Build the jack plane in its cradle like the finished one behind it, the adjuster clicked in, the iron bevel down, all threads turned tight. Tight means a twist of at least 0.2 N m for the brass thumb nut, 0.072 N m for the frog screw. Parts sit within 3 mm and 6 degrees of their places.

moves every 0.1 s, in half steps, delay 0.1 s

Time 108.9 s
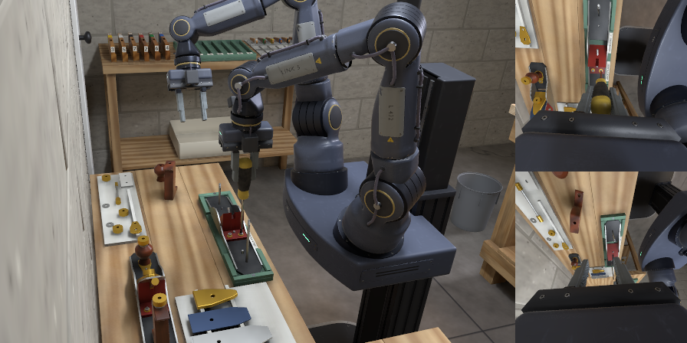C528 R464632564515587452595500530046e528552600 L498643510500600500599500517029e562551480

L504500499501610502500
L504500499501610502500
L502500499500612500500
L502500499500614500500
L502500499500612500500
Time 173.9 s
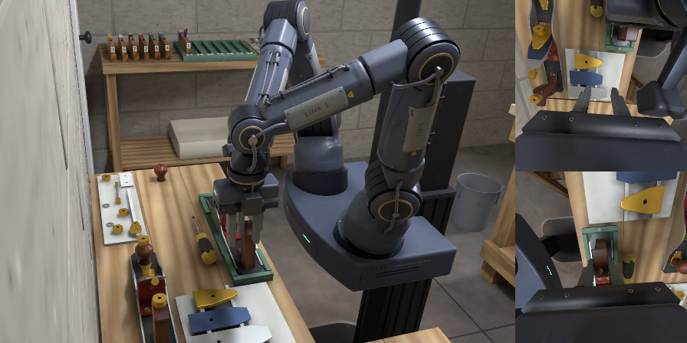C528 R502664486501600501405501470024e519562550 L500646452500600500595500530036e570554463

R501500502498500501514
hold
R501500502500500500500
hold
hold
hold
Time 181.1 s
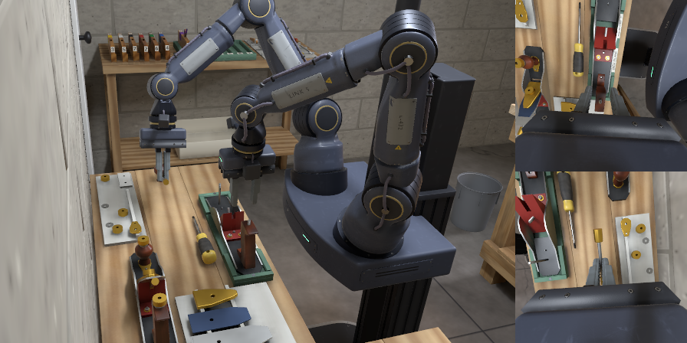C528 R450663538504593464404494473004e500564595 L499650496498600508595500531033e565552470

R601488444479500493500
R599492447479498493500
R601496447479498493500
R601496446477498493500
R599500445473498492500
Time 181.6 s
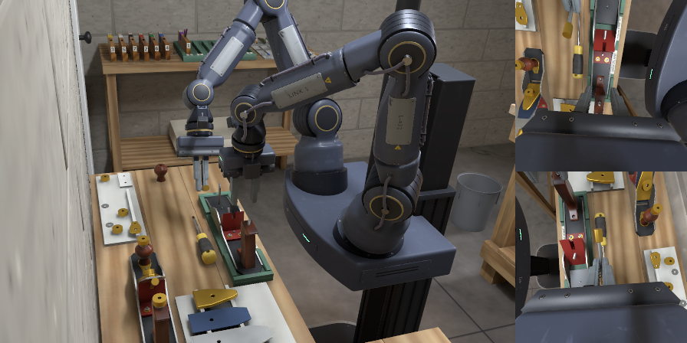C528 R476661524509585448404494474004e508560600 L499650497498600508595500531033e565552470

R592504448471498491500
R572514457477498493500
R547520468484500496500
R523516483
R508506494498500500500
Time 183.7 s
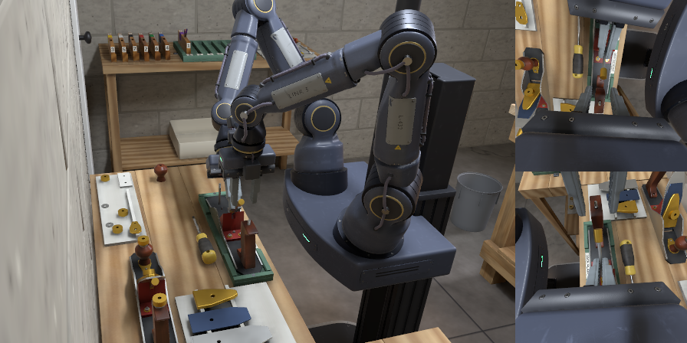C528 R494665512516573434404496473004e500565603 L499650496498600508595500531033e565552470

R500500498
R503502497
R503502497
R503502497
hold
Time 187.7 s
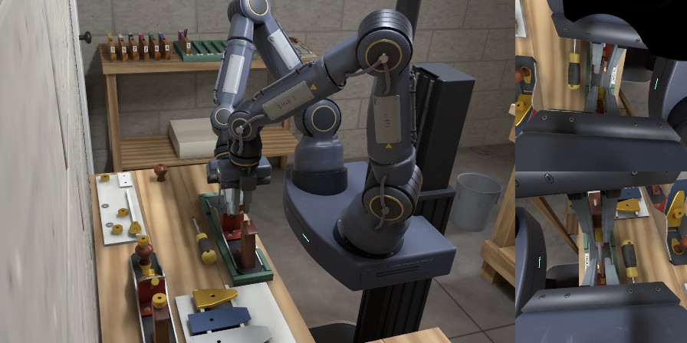C528 R495668511518573434404497472013e497567601 L497660502497600508595500531012e556553474

R497492512e501504513
hold
hold
R505502497
R506508491
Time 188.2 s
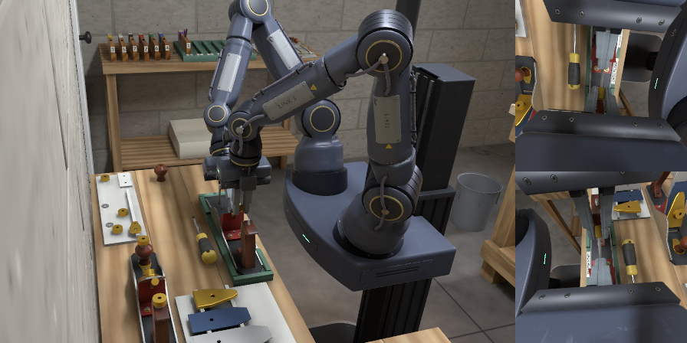C528 R494666513522571433405500469000e498568603 L498660502497600508595500531012e556553474

R507512487
R506514485
R506518483
R507522479
R507526477
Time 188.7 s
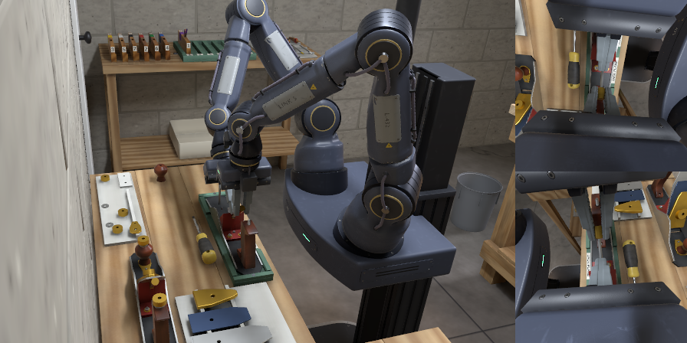C528 R495668511522570432405500469000e496569602 L498661502498600508595500531012e556553474

hold
hold
R505514489
R502504499
R498492508
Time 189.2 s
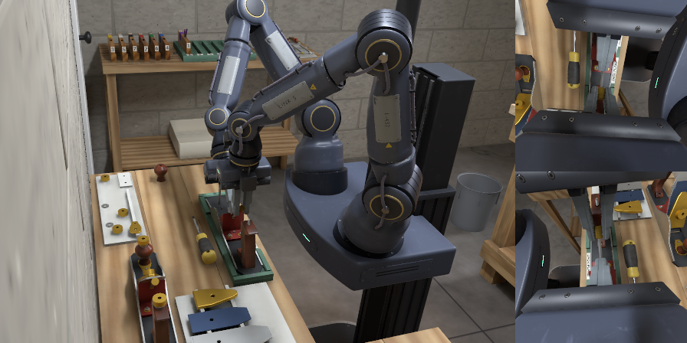C528 R495668511522570433405500469000e496569602 L498660502498600508595499531012e556553474

R496484516
R498484516
hold
hold
hold
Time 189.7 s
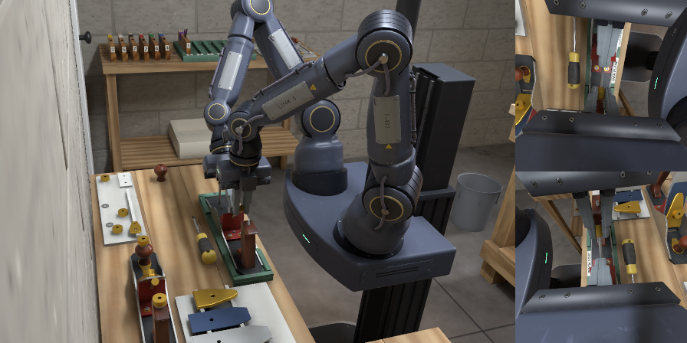C528 R494665514522571433405500469000e499567604 L498660502498600508595499531012e556553474

hold
L501496502
L501494504500500500500
hold
R502498500
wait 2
R495484519502502499500 L501494502500500500518
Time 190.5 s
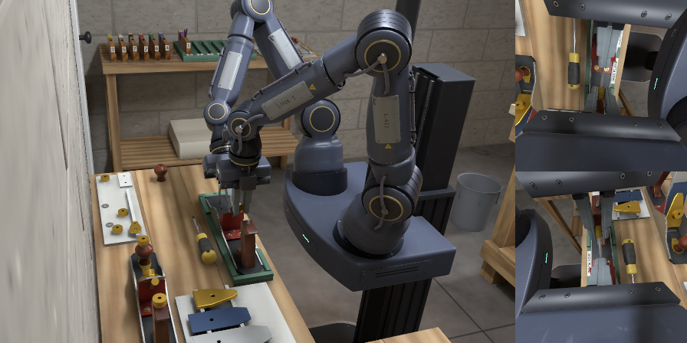C528 R494665514522571433405500469000e499567604 L498660502498600508595499531012e556553474

R489470540507508496500 L501490502
R480468567522524487500 L503470497
R476478587534538477500 L505448489502494500500
R471482600537544474500 L506458481500468498500
R468484610534542477500 L505478479499440494500
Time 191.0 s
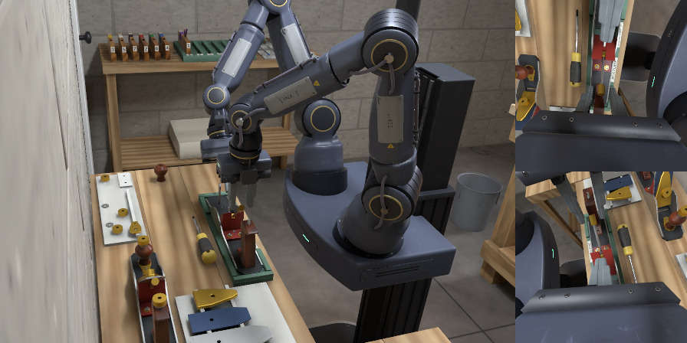C528 R490660526519577440402512485000e512560607 L498655501498600508595500533030e560553473

R468486612531538483500 L503490476499424494500
R466486611528536486500 L504492472501420494504
R466486611526534487500 L508492467501420494500
R467486614525534489500 L507494463499418494507
R468486612523534491500 L505496460499418494500
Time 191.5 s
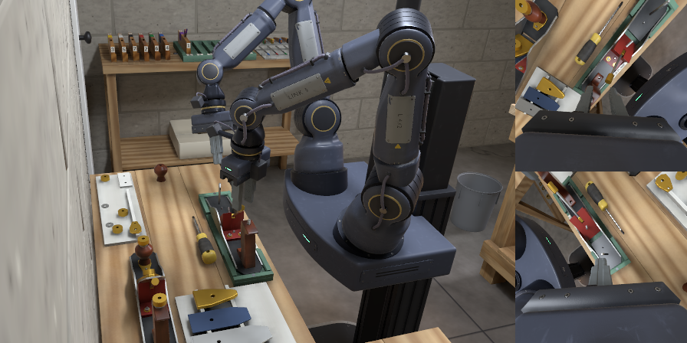C528 R481656555514589456407527524000e527556611 L499651494498600507556495583031e564552472

R467484614523534491500 L506496456499418494500
R466486611523534491500 L507496452499420494500
R466486611524536493500 L508498448499420496505
R467486614526538496500 L508498447499420496500e512498501
R467484614526542496500 L509500443499418496503e510498502
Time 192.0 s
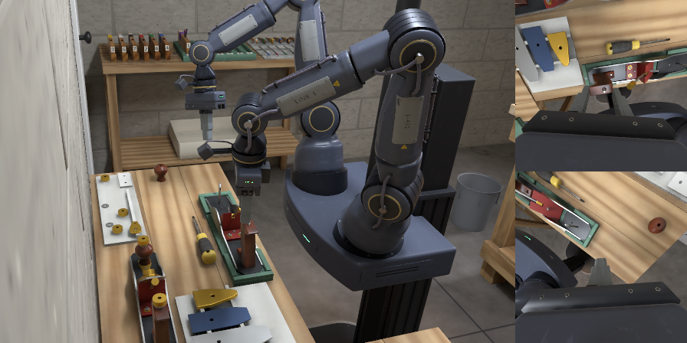C528 R471652584510595470421525556000e532555613 L500650483499600506486494599042e568552471

R466484609527548498500 L509500443499418496500e506498499
R467486605529552501500 L508504440499418496500
R476490585530556503500 L510504441499420496500
R484494560528556504500 L509506443499420496505
R491494531519538505500 L510506441499418498500
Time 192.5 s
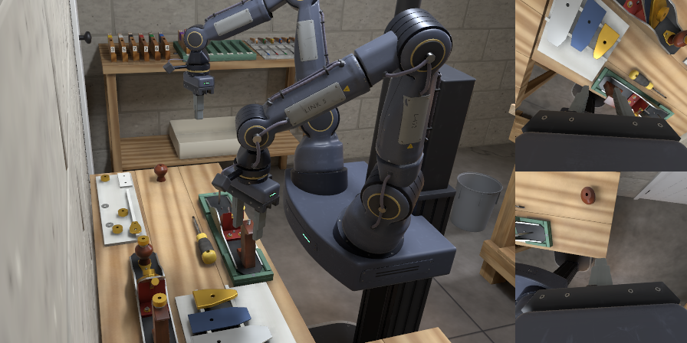C528 R463649611502600492455509589000e532555613 L502651468499600504423497564045e569552470

R497496512 L508508438499418498500
L508508440500420498500
L509510443499420498505
L508512447499418498500
L508514447499418498503
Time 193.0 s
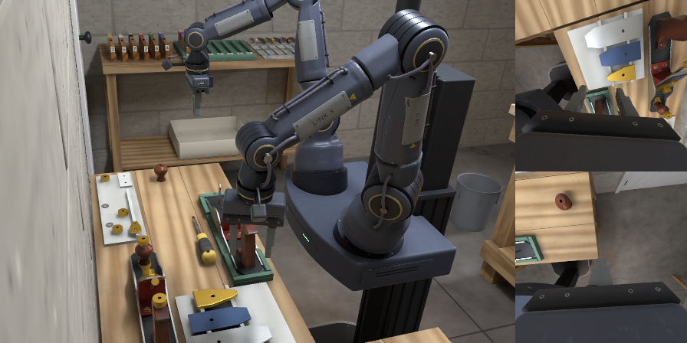C528 R462648615500600500470500595000e532555613 L504653452499600503400499496055e567552470

L508516448499420498500
L507518452499420498500e459504517
L506520458499418498500
L505520460498418500500
L506522464498420500500
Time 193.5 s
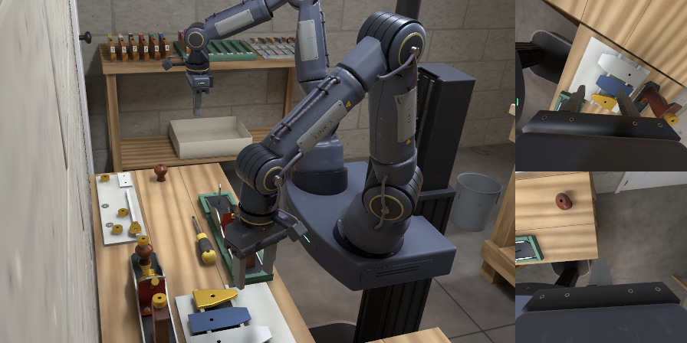C528 R462648615500600500470500595000e532555613 L505658439500600502430501429058e557553474

L507524469498420500500
L504526474500420498500
L505528479500420500500
L504532484498420500500
L504530491498428500500
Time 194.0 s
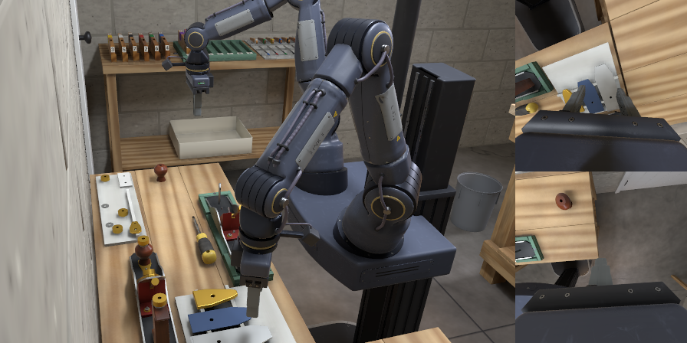C528 R462648615500600500470500595000e532555613 L506665432500600501496501400058e545556477

L503518497498454500500
hold
L502498500500498500500
hold
hold
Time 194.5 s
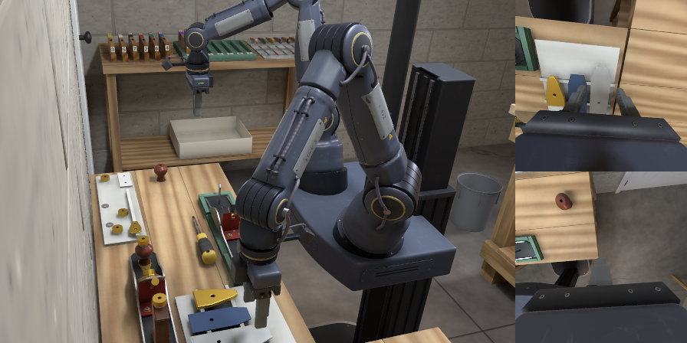C528 R462648615500600500470500595000e532555613 L506669430500600500530500405058e539559480

L502500500500500500494
hold
hold
hold
L502502500
L504524501
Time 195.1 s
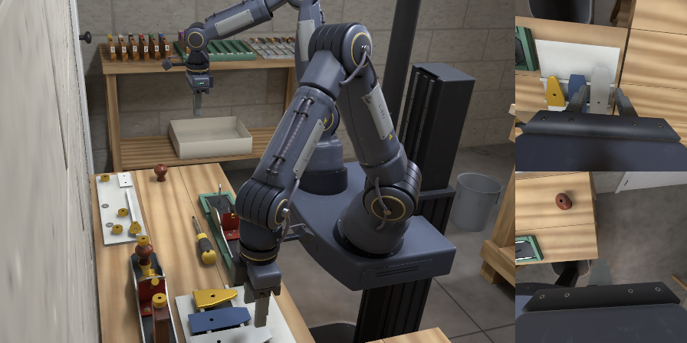C528 R462648615500600500470500595000e532555613 L506669430500600500531500405052e539559480

L504548501
L504558501
L504552501
L504540501
L502528500
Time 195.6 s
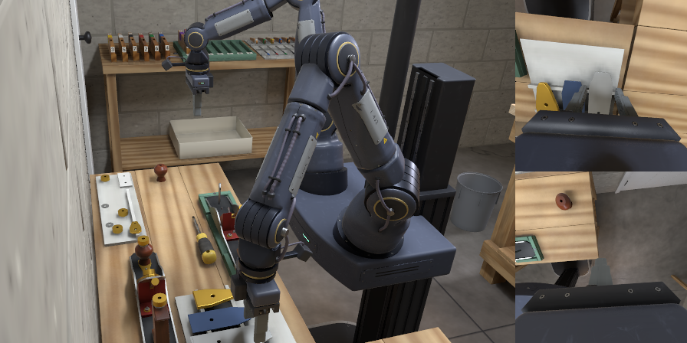C528 R461648615500600500470500595000e532555613 L507680431500600500531500405052e533563476

L502516500
hold
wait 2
L502498500500500500460
L502498500500500500460
L502498500500500500460
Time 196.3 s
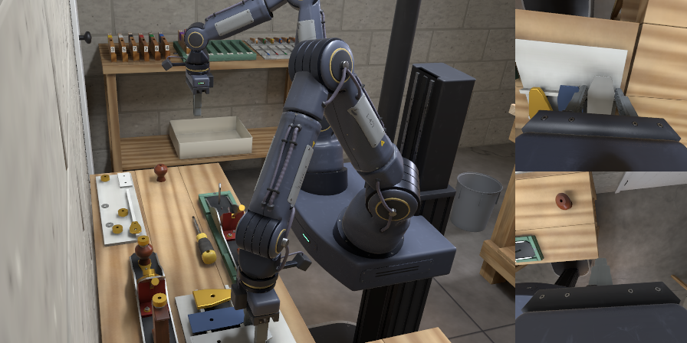C528 R462648615500600500470500595000e532555613 L507684431500600500531500405052e530565474

hold
L502500500500500502460
L502500499500500502490
L502500499500500500490
L502498499500500500490
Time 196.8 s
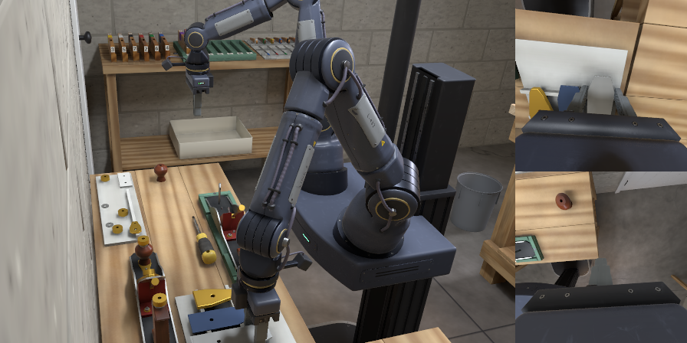C528 R462648615500600500470500595000e532555613 L507684431500600500531500405049e531565474

hold
L500500500
hold
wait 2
L502474500
L502446500500502500500
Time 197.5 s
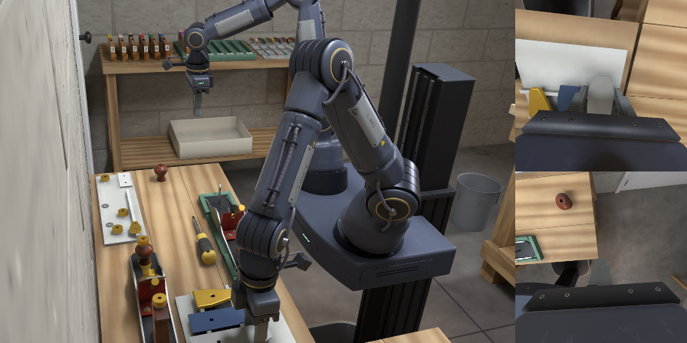C528 R462648615500600500470500595000e532555613 L507684431500600500531500405049e531565474

L501422506496508499500
L500410516491518496500
L495408538485532492500
L493414558480546489500
L491426576476552486500
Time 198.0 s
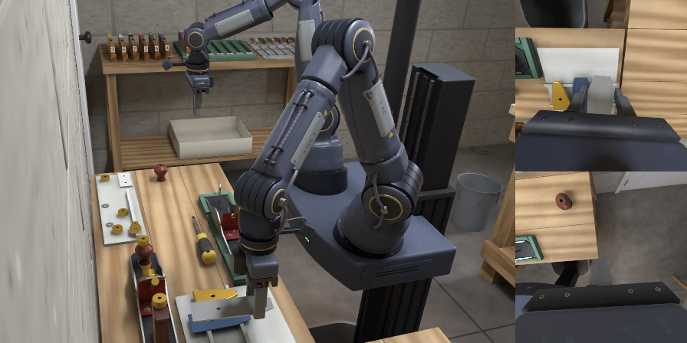C528 R462648615500600500470500595000e532555613 L506665434502600494518494402049e542557485

L488440586477550484500
L486450593479546483500
L486460597483542484500
L485470601484540482500
L485476601484540482500
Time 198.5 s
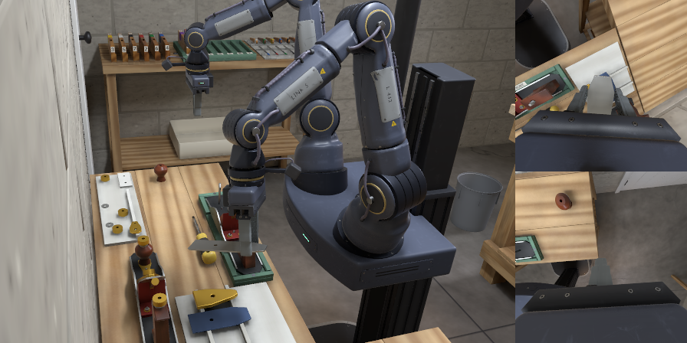C528 R462648615500600500470500595000e532555613 L502650457509596473473476407049e555554508

L485482601486538480500
L486486606487538478500e511518552
L486492604487536476500e500524551
L486496606487538474500
L484502603488538473500
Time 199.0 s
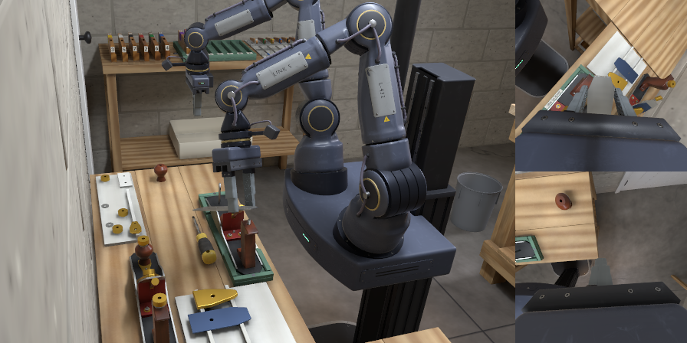C528 R462648615500600500470500595000e532555613 L498646484515588455438473426049e558559525

L484508603486540470500
L487518600486542464500
L488528594485542459500
L490542578486536462500
L492552552490528471500
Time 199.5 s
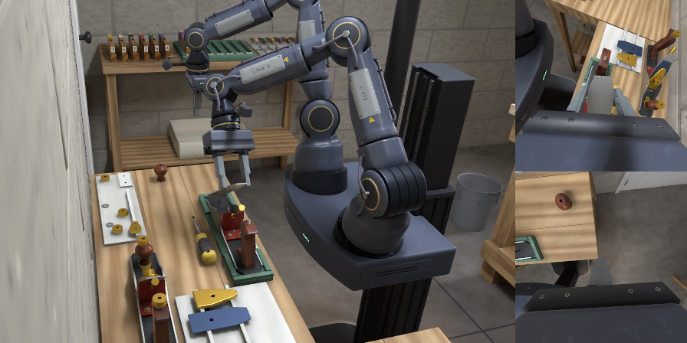C528 R462648615500600500470500595000e532555613 L494649511520576438410489457049e552571540

L501548513495514485500
L508538483499504496500
L508520481
L506506491
L502498499
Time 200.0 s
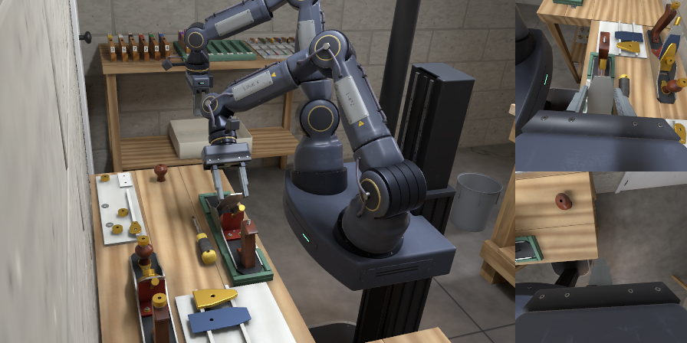C528 R462648615500600500470500595000e532555613 L493660515522570432405500469049e547578546

hold
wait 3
L503498497
hold
hold
hold
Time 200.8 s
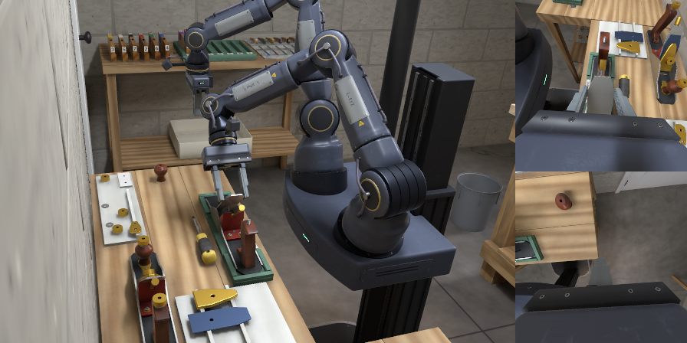C528 R462648615500600500470500595000e532555613 L493660515522570432405500469049e547578546

L504500499
L505502497
L505504495
L504504493
L504504493
L504504493
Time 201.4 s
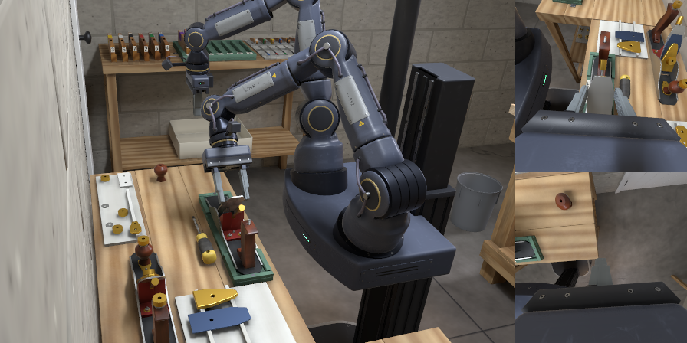C528 R462648615500600500470500595000e532555613 L494661514522570432405500469049e547578546

hold
hold
hold
L506504493
L507510487
L506514483
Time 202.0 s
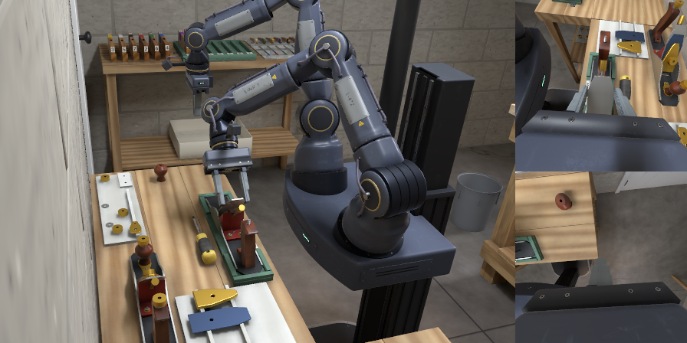C528 R462648615500600500470500595000e532555613 L494662513522570432405500469049e547578546

L506512485
L506508491
hold
L503500497
hold
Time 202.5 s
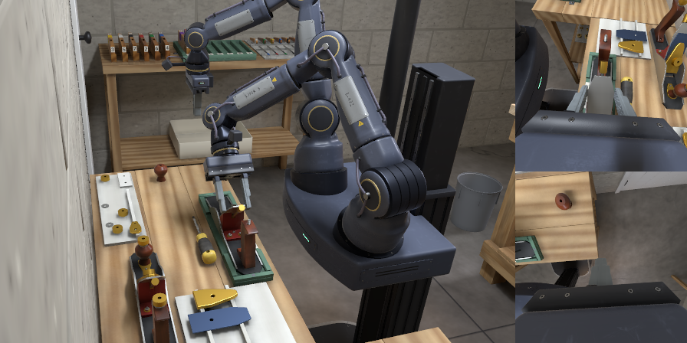C528 R462648615500600500470500595000e532555613 L495665510522570432405500469049e546579546

L503500495500500500510
L503500495500500500508
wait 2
L502496500
L499480514
L495462519500498502500
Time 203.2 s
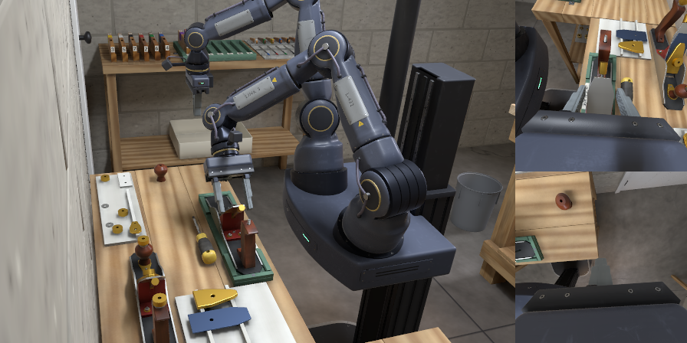C528 R462648615500600500470500595000e532555613 L495665510522570432405500469057e546579545

L495444495505488514500
L501434461510476527500
L504434431514464538500
L505446415515458542503
L505462407517454541500
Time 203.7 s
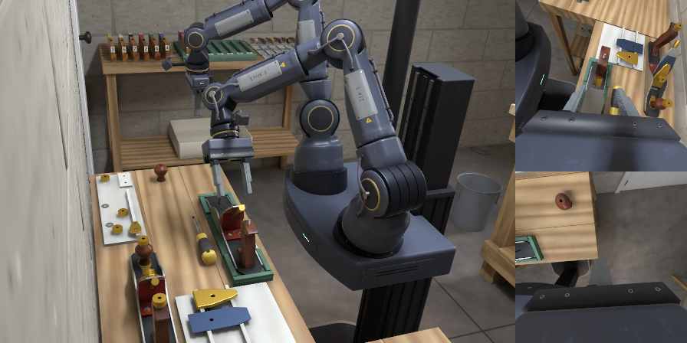C528 R462648615500600500470500595000e532555613 L494651505520577440412487454057e552569538

L504474402518454537500
R502498499 L505488399517454533500
L505498399516454530500
L506508397518454529500
L507518401518454527500
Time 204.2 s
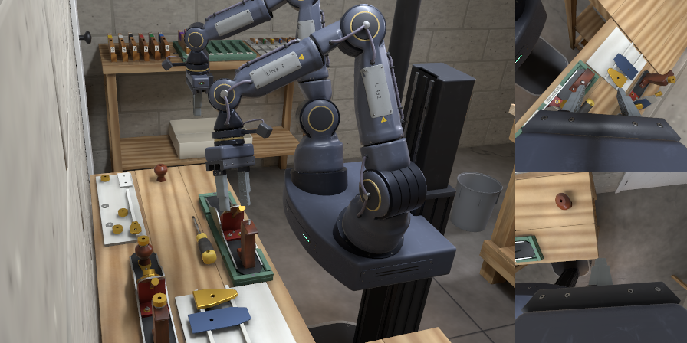C528 R462648615500600500470500595000e532555613 L495646480514590460445473421060e555559523

L506532403519452523500
L505540409518452521500
L504552413520452519500
L504562421520452519500
L505574433521452517500
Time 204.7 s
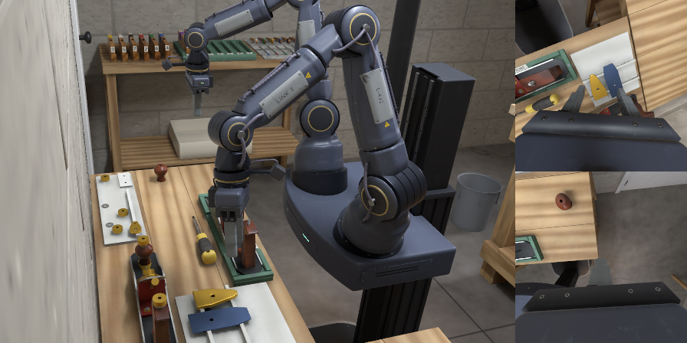C528 R461648615500600500470500595000e532555613 L496655455507598481490482402060e546557506

L504580446520454513500
L502572464519462508500
L501558478515470508500
L502532490507484504500
L503510497
